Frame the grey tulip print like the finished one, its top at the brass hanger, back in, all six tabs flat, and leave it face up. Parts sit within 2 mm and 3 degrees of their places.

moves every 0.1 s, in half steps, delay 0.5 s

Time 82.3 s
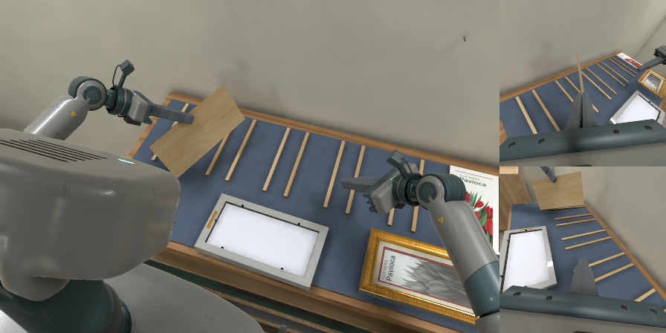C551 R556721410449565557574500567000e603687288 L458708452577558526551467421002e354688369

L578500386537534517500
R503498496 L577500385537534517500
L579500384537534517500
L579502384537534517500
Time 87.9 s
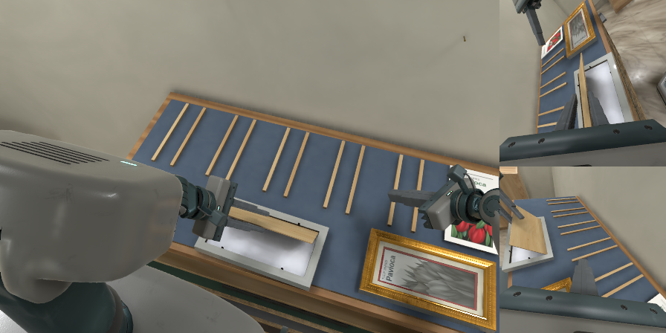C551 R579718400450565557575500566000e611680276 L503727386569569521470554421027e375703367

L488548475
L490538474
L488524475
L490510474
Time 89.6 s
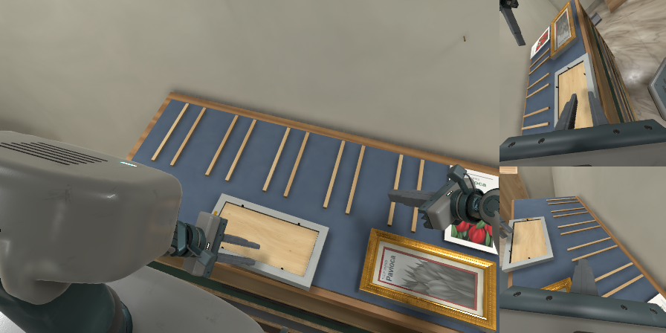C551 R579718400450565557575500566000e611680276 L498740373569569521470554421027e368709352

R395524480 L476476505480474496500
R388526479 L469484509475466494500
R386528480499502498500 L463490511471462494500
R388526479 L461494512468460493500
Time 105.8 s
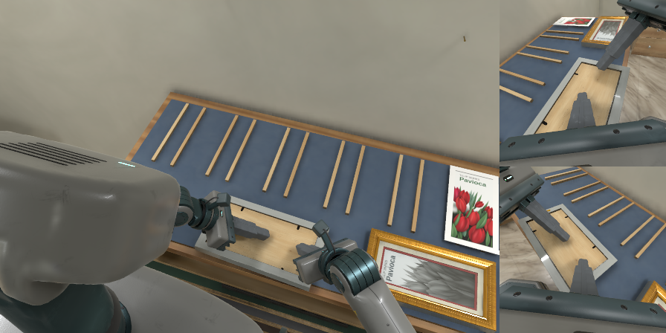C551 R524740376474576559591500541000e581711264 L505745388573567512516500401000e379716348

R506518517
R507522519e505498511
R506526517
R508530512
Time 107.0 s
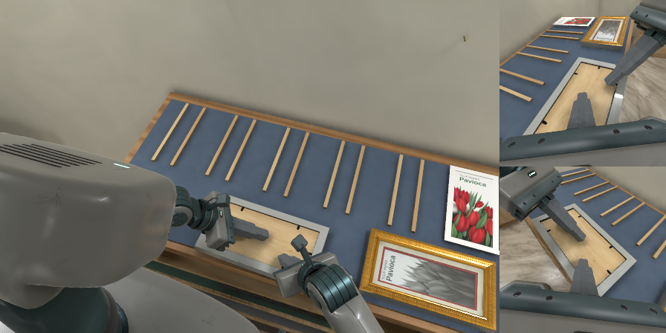C551 R515745372473575560591500541000e575714261 L505745388573567512516500401000e379715348

R502530490
R502534490
hold
hold
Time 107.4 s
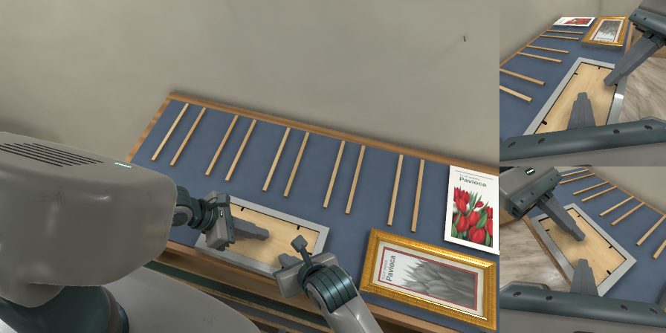C551 R515745372473575561591500541000e575715260 L505745388573567512516500401000e379715348

hold
R502518490
R502504490
R501492488
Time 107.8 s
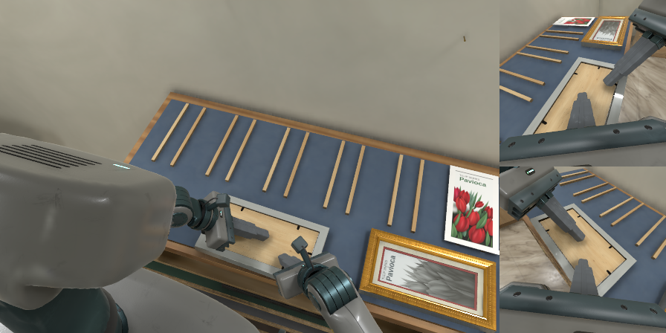C551 R515745372473574561591499541000e575715260 L505745388573567512516501401000e379715348

R501484488
R500484487
R500490491
R500506496
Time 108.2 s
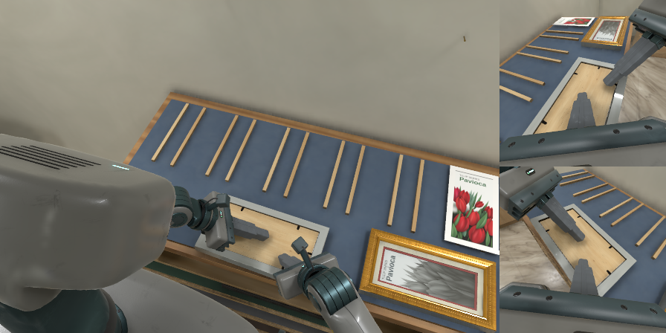C551 R515745372473574561591499540000e575715260 L505745388573567512516501401000e379715348

R499520498
R499530498
R498536496
R497532495
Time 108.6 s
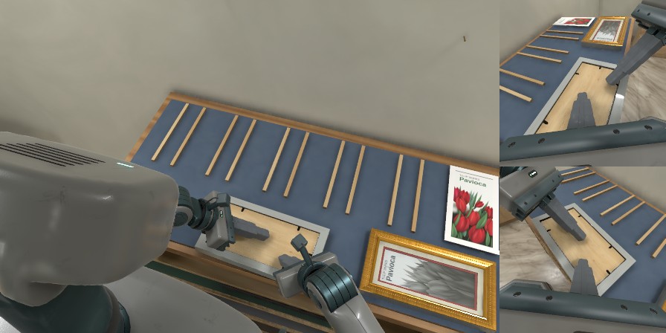C551 R515744371474576559591500541000e575715261 L505745388573567512516500401000e379716348

hold
hold
hold
R499514494
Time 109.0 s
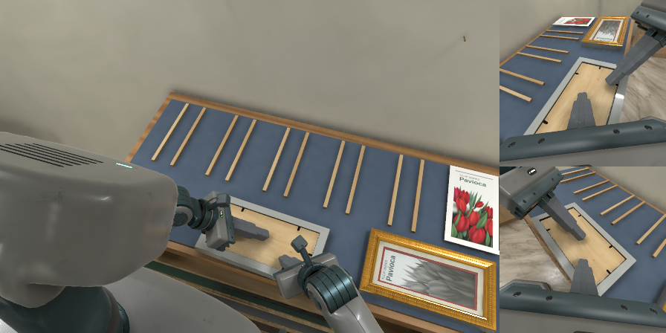C551 R515745371474576560591500541000e575715260 L505745388573567512516500401000e379715348

R499500494
R498490492
R500484491496502500500
R502484490
R502490490
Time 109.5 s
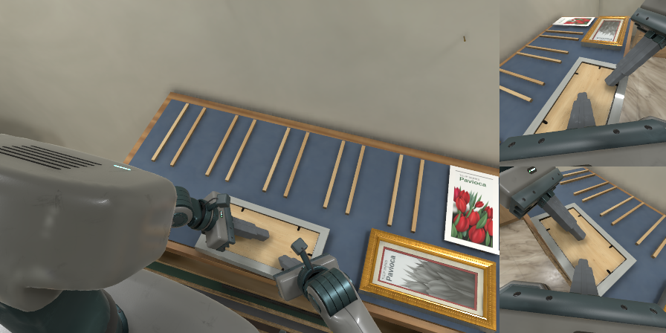C551 R515745371474575561591499541000e574715259 L505745388573567512516501401000e379715348

R502506495
R501518497
R500526500
R499528498
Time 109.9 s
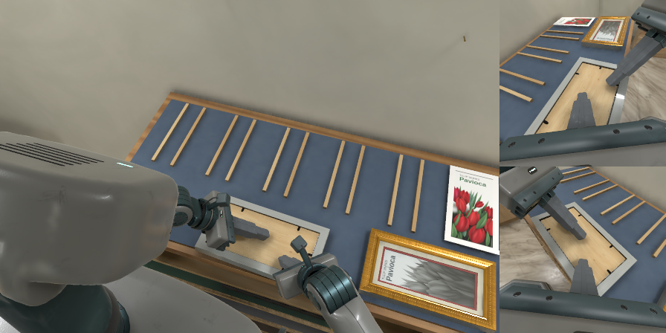C551 R515745371474576559591500541000e574715260 L505745388573567512516500401000e379716348

R499526498
hold
hold
hold
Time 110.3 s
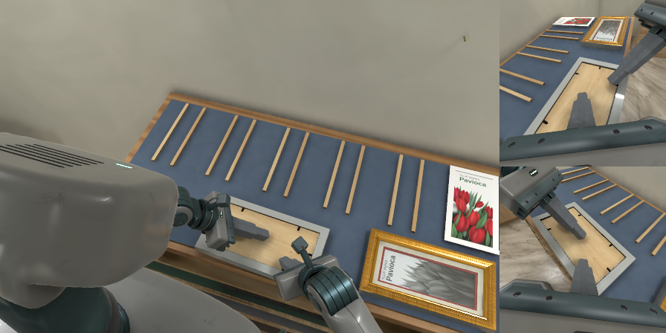C551 R515744370474576559592500540000e574715259 L505745388573567512516500401000e379715348

R499506498496500502500 L500496509499506503500
R499486498498500505500 L504480518499510503500
R495464494502500513500 L515474540499518503500
R490442489506500522510 L526470563499524503500
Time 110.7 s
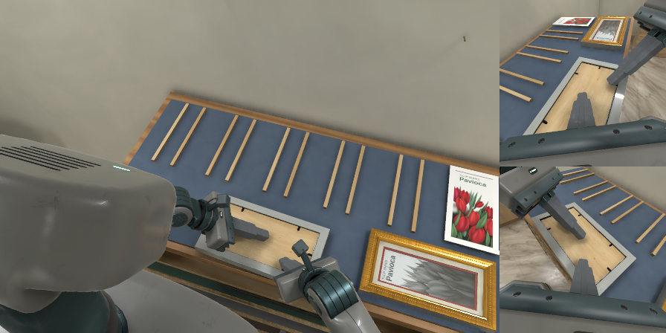C551 R515745370474575561592500540000e574714258 L505745388573567512516501401000e379715348

R484438481512502530506e525480456 L534478588501532502500
R479448475518504536508 L540484605500534500500
R476462469522504540500 L538490601500530500500
R472468465525504543507 L532496584499524498500
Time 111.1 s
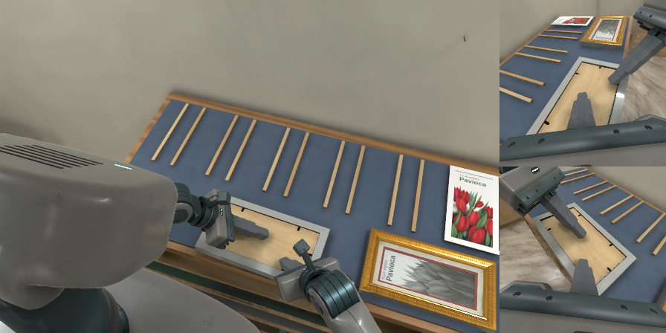C551 R515745370473575560592501540000e575715258 L505745389573568510513500401000e379715350

R470472461527502547500 L520514550
R468474458529502546506 L510528524
R467476456530502548500 L499530503
R467476456530500548507 L495520489
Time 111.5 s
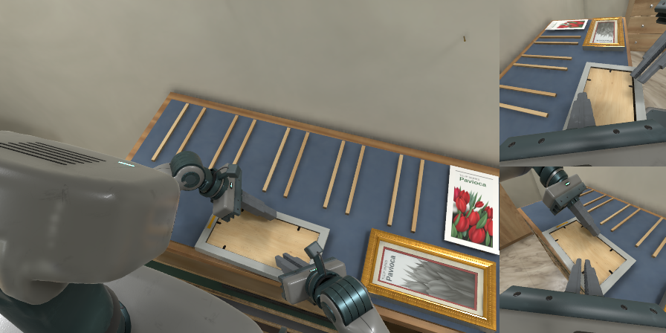C551 R513736367462566565591513539010e578712253 L511742403573569498497500400000e385707365

R467476456530500548500 L488510470
R469478455527500547507 L483504455
R472480456525500548500 L480502445
R474482455521498548507e578454560 L481500447
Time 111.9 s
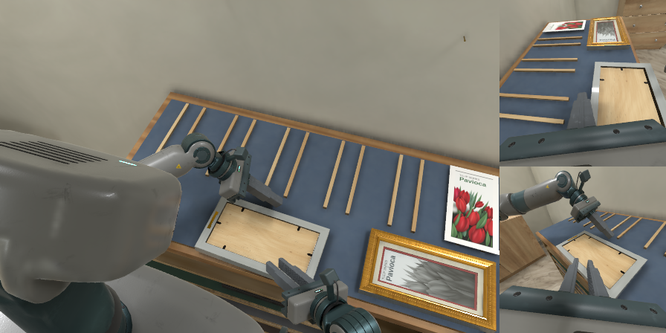C551 R508732362450545574586529541021e579708237 L514744411573568491488500401000e392702373

R479484457515498544500e561466561 L487490464
R481486460507496541503e537482549 L495476485
R483488470500498536500e518492531 L495460503
R485494478492500533500 L484448512500498500500
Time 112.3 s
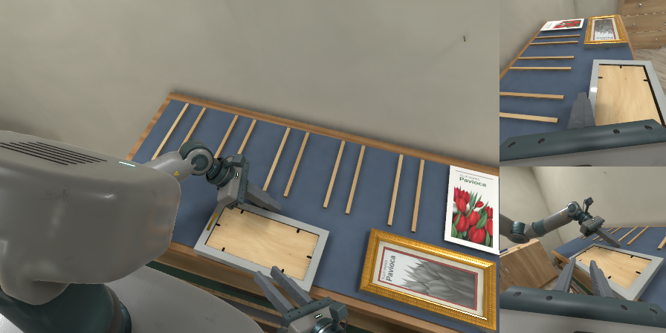C551 R503728355441519579577543547035e585701230 L513745407573568492489500401000e391704371

R486502489488506530500 L454444525500492500500
R486510494485512529500 L421442534500486500500
R484516499483520528500 L391442542500482500500
R484520503483526528500 L373446544500480500510
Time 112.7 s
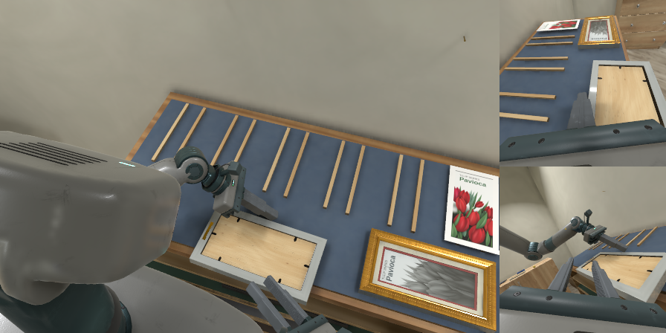C551 R500726349439499579565557551045e595695238 L511744402573568492489500401000e387705369

R485526505483532528500 L367452542500478500508
R486530507485536529500 L365458539500478500513
R486532509486540531500 L364464531500476500500e385462460
R487534511489542532500 L358466524500476500512e381458451
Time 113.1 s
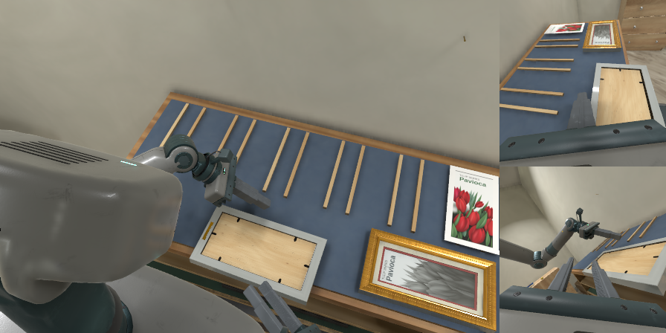C551 R498727347442494581555570545045e594696239 L504736406573568495493500400000e382702371

R488534512491544531500 L354470515499476498500
R489536510493544530500 L351472510501476497511
R489536510493544532500 L354474507501476497500
R489536510495546531500 L360476506502478499513
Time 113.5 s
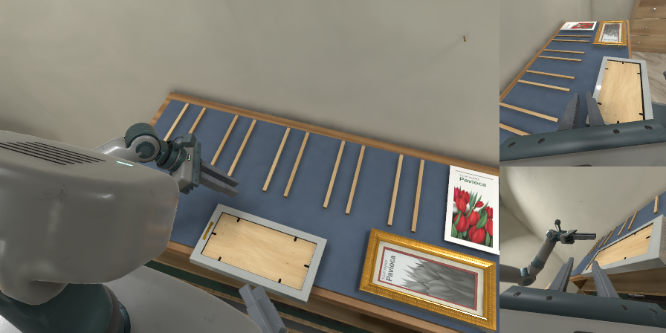C551 R495731348457493590550582530045e581704231 L484728413573568504505500400018e364696368

R490534512498546532500 L375478503502480499500
R491534509500544531500 L394482501500482500506
R491532509501542530500 L424488499
R493530508501540530500 L454492498500492500500
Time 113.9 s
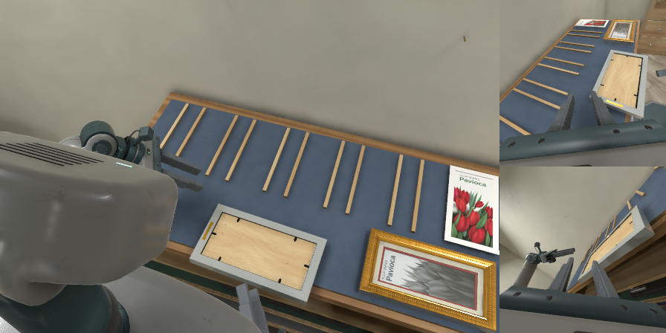C551 R493736350480492598540590515045e562713224 L461724416572568514518500402041e345689360

R494528510501540533500
R496526511499538534500
R498524510495534531500
R500520509493528528500
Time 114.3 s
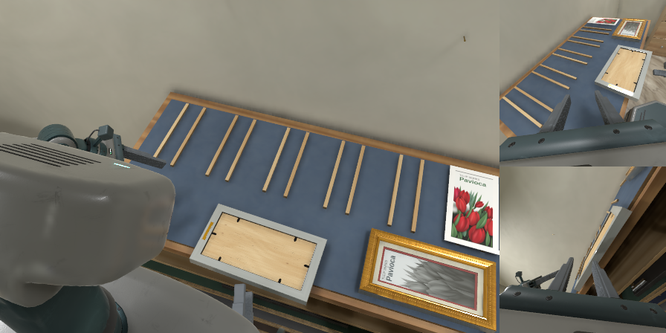C551 R492742352505492600526596506045e541719222 L441721417571567522529500404060e328677351

R500514504
hold
hold
hold
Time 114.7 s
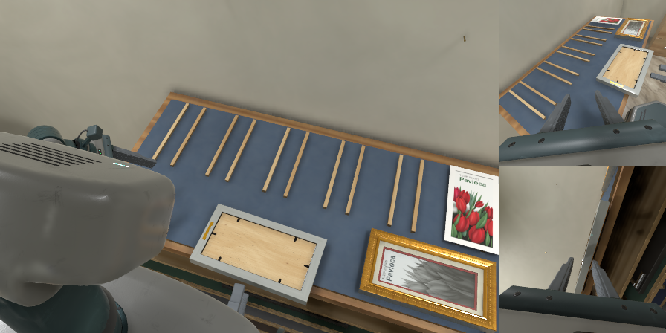C551 R491746354527494596510599503045e523722225 L437720417570567523531500405060e324672348

hold
hold
R504498509
R510498520
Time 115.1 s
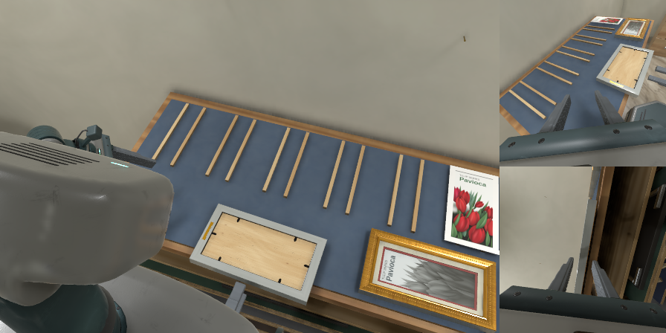C551 R490749355537500593500600500045e513722227 L437720417570567523532500405060e324672348

R516498532
R518498538500500500497
R519498540
R517498539500498500493
R514498529
R509498518
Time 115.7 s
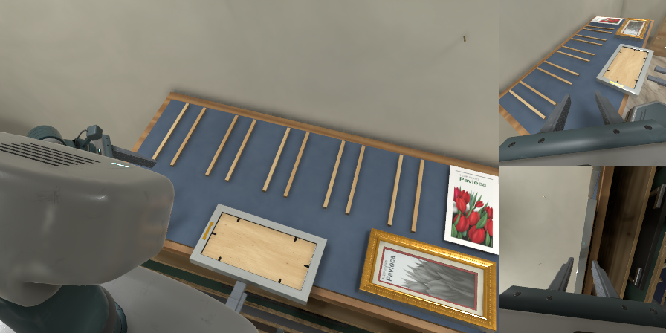C551 R491749356537500593500600500045e513722227 L437720417570567523531500405060e324672348

hold
hold
hold
R502498499500500500464
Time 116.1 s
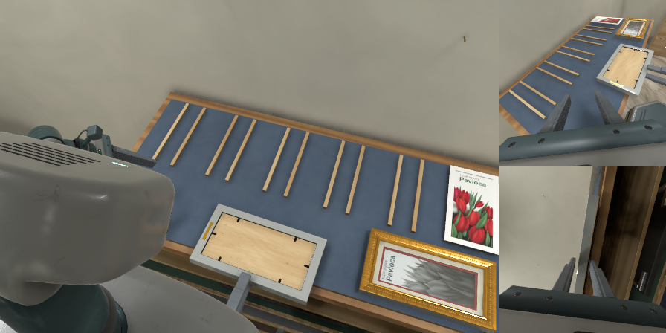C551 R494749362537500593500600500036e514724232 L437720417570567523531500405060e324672348

hold
hold
hold
hold
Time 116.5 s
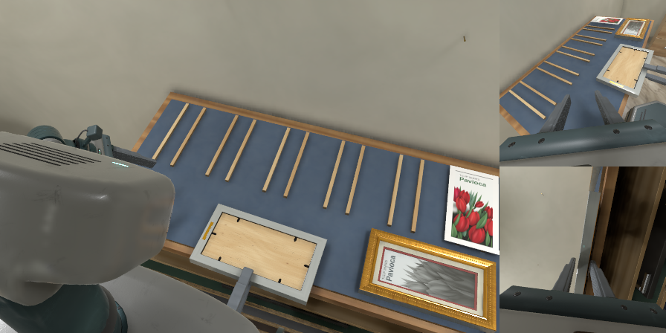C551 R495749365536500593500600500036e514724233 L437720417570567523531500405060e324672348

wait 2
R499488498
R500474500497500499500
R502448504491500495500e472488474
R504430509489498492500e460486468
R505438506491498491500e465488475
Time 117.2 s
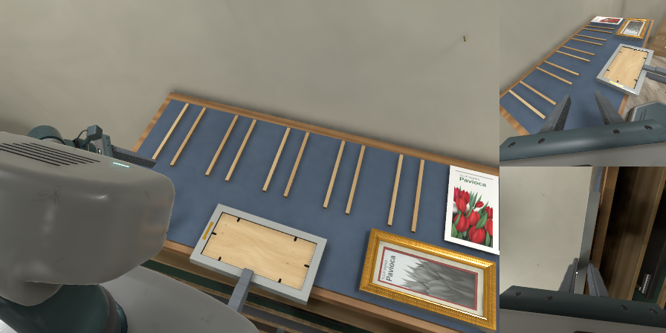C551 R495749365536500593500600500023e514724233 L437720417570567523531500405060e324672348

R504458505e481494489
Re496500500
hold
hold
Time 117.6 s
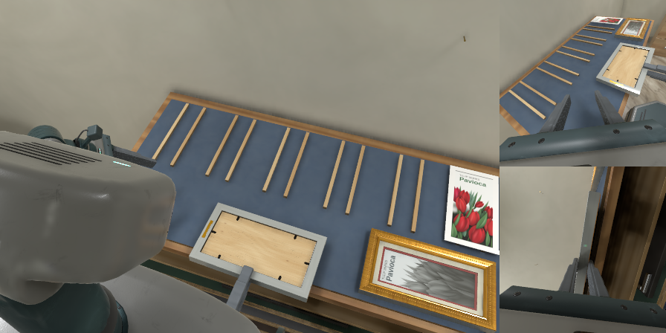C551 R495745365536504593501600495023e513724231 L437720417570567523531500405060e324672348

hold
hold
hold
R504484503499500498500
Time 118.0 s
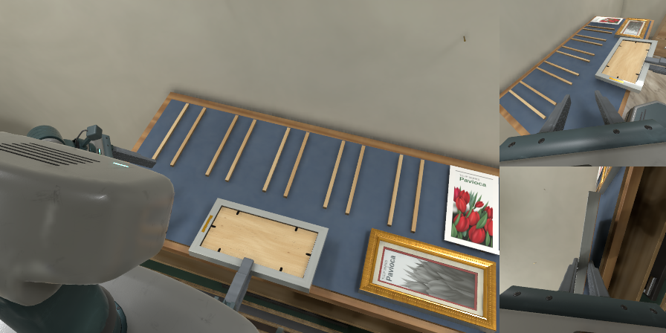C551 R495739366535507593504600491023e508722227 L437720417570567523531500405060e324672348

R507472510493500495500
R510452520485500492500
R514436529479498488500e461496510
R519422544475498485500e490512543
R525416557474496484500e528530580
R531410572469492482500e535540617
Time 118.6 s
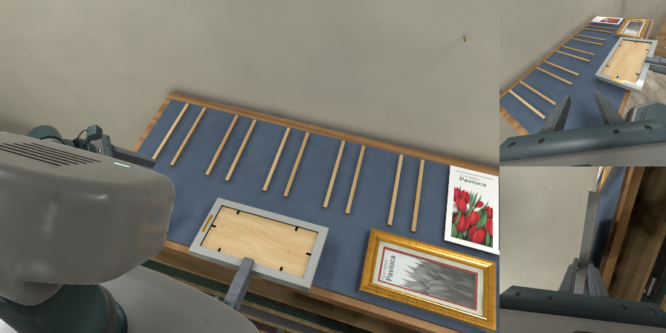C551 R495739367535507593504600491023e508722227 L437720417570567523531500405060e324672348

R532406584464490482500e525538648
R534400592462486481500e512532676
R533398600462484481500e502520701
R535402599464482480500e502504710
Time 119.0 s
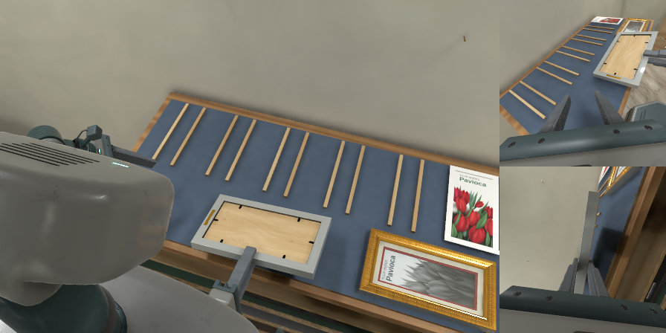C551 R497731371535517592508597479023e501721228 L437720417570567523531500405060e324672348

R533406595465482479500e523490716
R532414589466482481500e550474716
R532420584467480478500e571458715
R531428578467478478500e570444697
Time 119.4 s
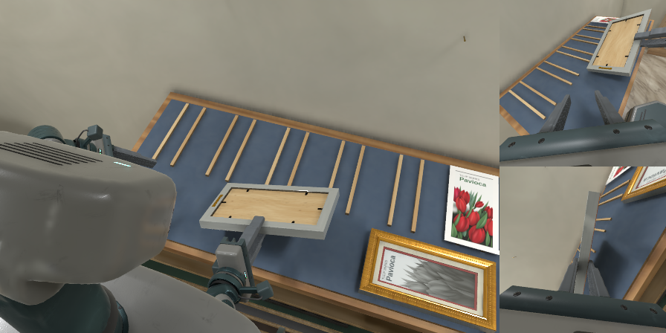C551 R502718383534533588518590459023e505727249 L437720417570567523532500405060e324672348

R529438568467476478500e556438671
R524450555467474478500e541438640
R517462539469472477500
R511474523470466470500
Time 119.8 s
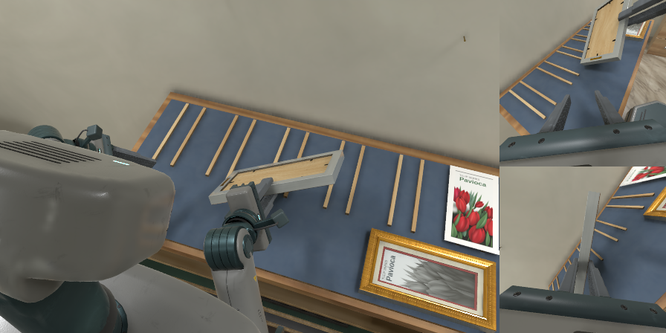C551 R508704399529549582531576443023e508727283 L437720417570567523532500405060e324672348

R508484512474452455500
R506492504476438438500
R504494498478428426500e604464536
R503496496478430428500
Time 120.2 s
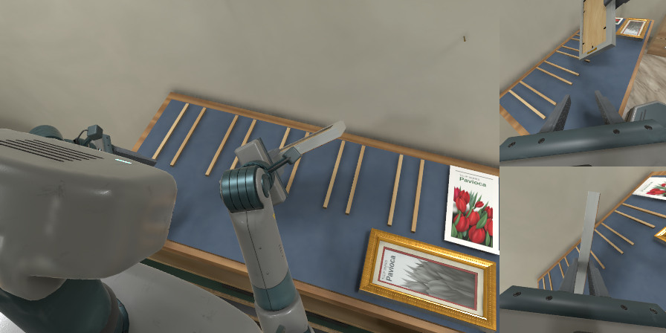C551 R512695410526562574546559434023e517718312 L437720417570567523532500405060e324672348

R501496497483442442500
R501496497487458460500e568466525
R501496497494472474500
R503496496496480482500
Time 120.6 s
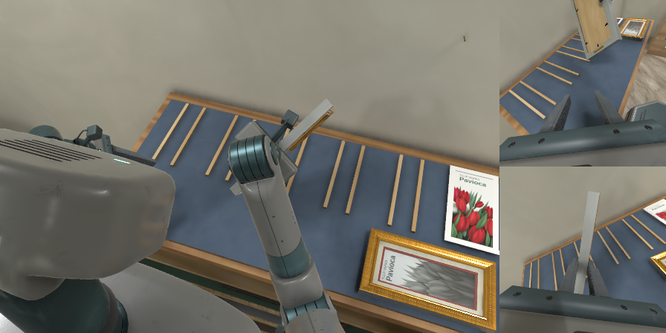C551 R513692414523569568571536439023e527711324 L437720417570567523532500405060e323672348

R503496496497484484500
R503494496496478478500
R501494497491464462500
R501494497490454452500e577446529
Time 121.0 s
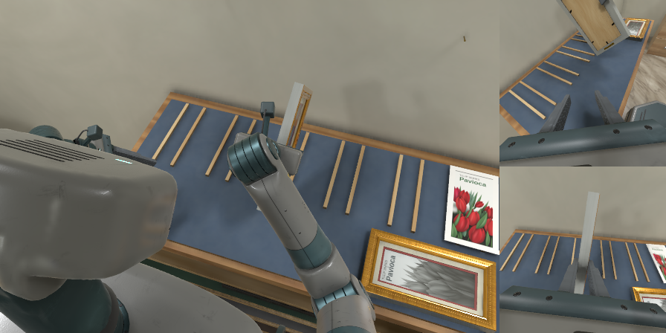C551 R513692414524569568594501466023e541706328 L437720417570567523531500405060e323672348

R501496497493454450500e596428533
R503500496501460453500e599428525
R501510493509466455500
R499520485515472457500
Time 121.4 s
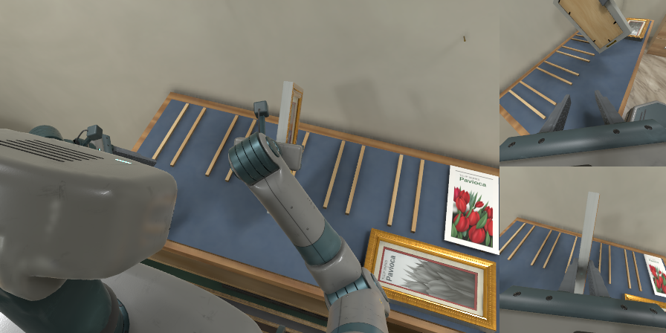C551 R513692414523570568597491477023e546703330 L437720417570567523531500405060e323672348

R494534478521474456500
R490546471525478459500
R486558462528482457500
R483564452529484459500
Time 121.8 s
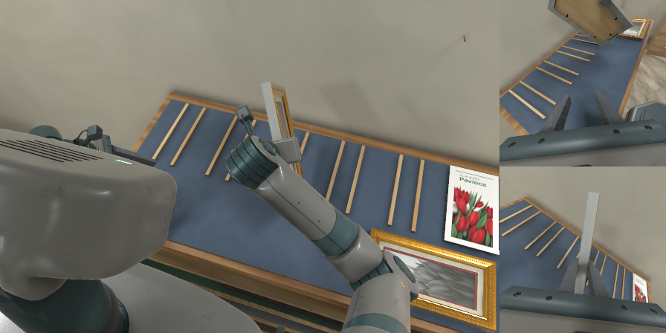C551 R513692414524567571594465501023e559694334 L437720417570567523531500405060e323672348

R480568441528486457500
R477570434528488457500e497550439
R473574426527488456500e487552437
R470576421526490454500e480552441
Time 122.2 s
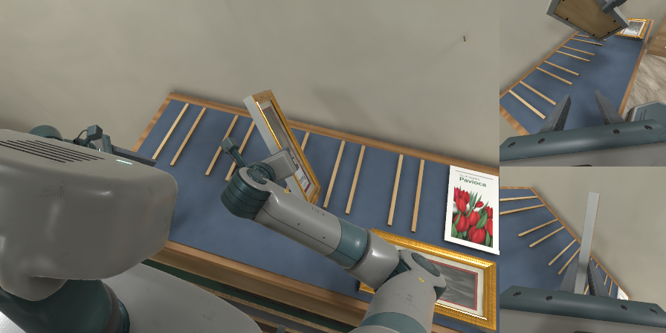C551 R513697412528553580582444509023e568692331 L437720417570567523531500405060e323672348

R469578417524492453500e475546450
R469580417521494452500
R469578417518496451500
R470572419518496451500e459552442
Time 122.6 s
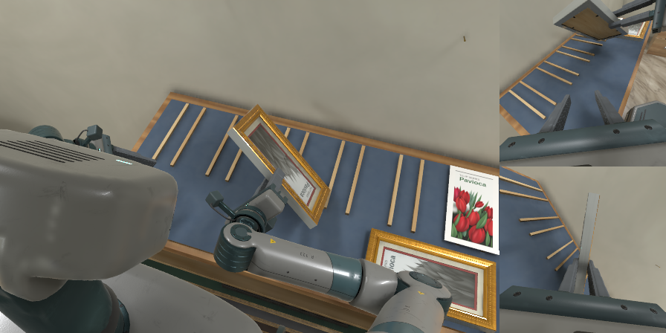C551 R510708404531533589566425505023e570697323 L437720417570567523531500405060e323672348

R470566421518498449500e456558424
R474558424515500448500e456558415
R477550429512502447500e456552419
R478540437512504447500e458540441
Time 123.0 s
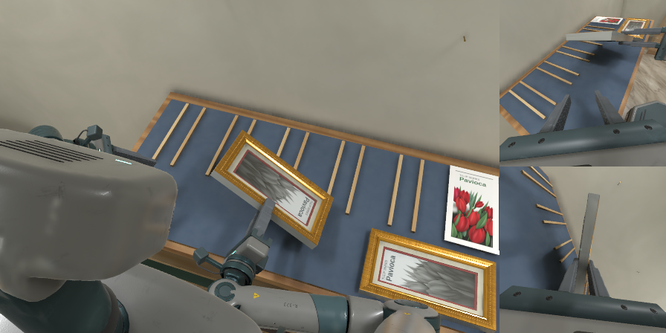C551 R505721392532513594545411497023e566705314 L437720417570567523531500405060e323672348

R480530445512506447500
R482518453515508448500
R483506461519510453500e462512501
R490496469525510456500e463500534
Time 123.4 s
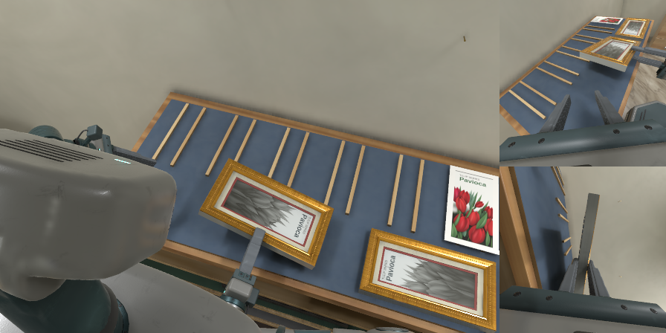C551 R500732380532496595519402489023e560714304 L437720417570567523531500405060e324672348

R492488475531508463500e462494545
R496484482533506468500e466494543
R497486488532506478500e469498524
R498488492524504486500e477504507
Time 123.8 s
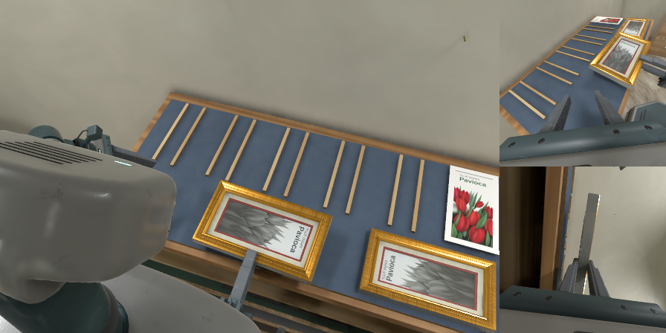C551 R497738371531481593490402484023e553719296 L437720417570567523531500405060e324672348

R500492496e487502500
hold
R501496497504500498500
hold
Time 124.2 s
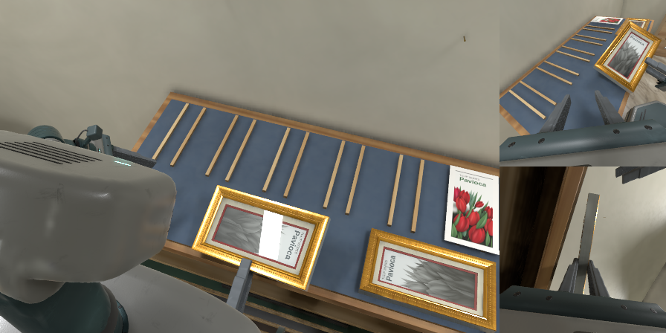C551 R495738367530462588468410471023e547719301 L437720417570567523532500405060e324672348

hold
R501498497497498504500
R501500497491496509500e515502480
R501506497480494519500e525508456
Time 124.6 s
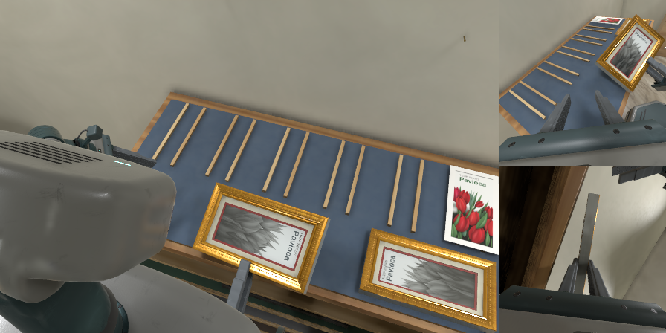C551 R495737367528452583462415464023e544720301 L437720417570567523531500405060e324672348

R503512496473494527500e529514432
R500518496469494533500e527518418
R502524495469494533500e522514422
R499528494469494533500e518508442
R501530493471496532500e517502463
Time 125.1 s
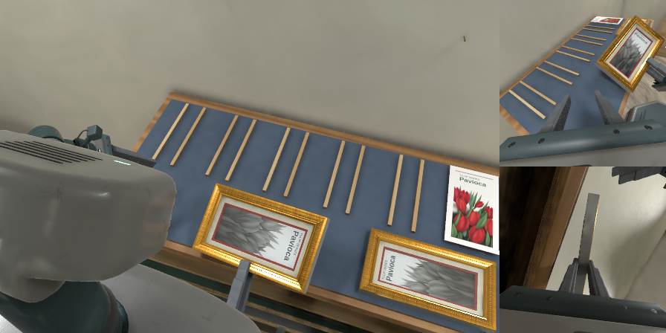C551 R495737367528455584464413465023e545720301 L437720417570567523531500405060e324672348

R499530494476498527500
R500528496480500523500
R500524496489500514500
R500520496495500507500
